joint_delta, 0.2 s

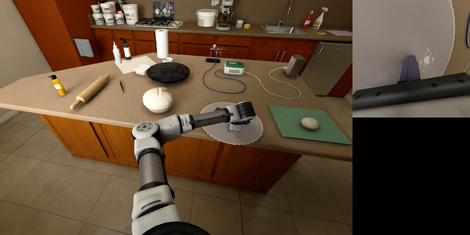R joints -21 79 87 100 -47 -81 21, 815 -278 936, 57 -12 -82, 80 -15 58, 0. Torso joints 681. Base. Head 0 42. Camera 253 0 1479, 74 0 -67, 0 -100 0

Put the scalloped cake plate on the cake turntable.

R487499509537499485480501 B500500500
